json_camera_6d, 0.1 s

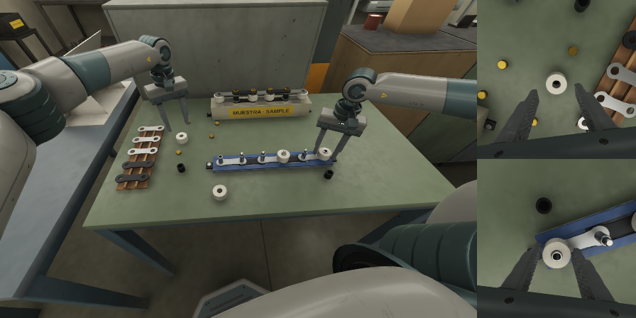R 317 -22 676, 0 66 75, -91 -30 27, 55. L -236 -135 714, 0 66 75, -81 44 -39, 63. Camera 534, 0 -66 -75
{"right": {"position": [0.317, -0.022, 0.676], "rotation": [-0.405, 0.688, -0.603, -0.914, -0.304, 0.268], "gripper": 0.055}, "left": {"position": [-0.236, -0.135, 0.714], "rotation": [0.585, 0.611, -0.533, -0.811, 0.439, -0.387], "gripper": 0.063}}

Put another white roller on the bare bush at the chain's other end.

{"right": {"position": [0.316, -0.024, 0.675], "rotation": [-0.405, 0.688, -0.601, -0.914, -0.304, 0.268], "gripper": 0.055}, "left": {"position": [-0.236, -0.134, 0.715], "rotation": [0.584, 0.611, -0.535, -0.812, 0.437, -0.387], "gripper": 0.063}}
